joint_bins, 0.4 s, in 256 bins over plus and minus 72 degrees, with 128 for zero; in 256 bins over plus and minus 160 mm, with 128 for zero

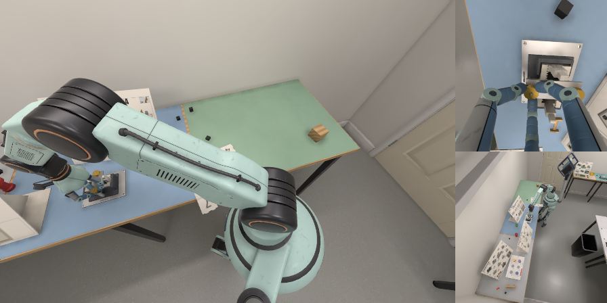R joints -17 46 73 -2 53 90, 568 179 75, -1 0 -100, 31 -95 -1, 19, tips 0 -17 147, 16 7 146, -14 11 146. Torso joints 274. Base. Head -63 57. Camera 5 148 708, 25 -48 -84, -89 -46 0

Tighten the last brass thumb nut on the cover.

128 128 128 128 128 142 7 129 129 127 127 129 128 127 126 128 128 128 128 128 128 128
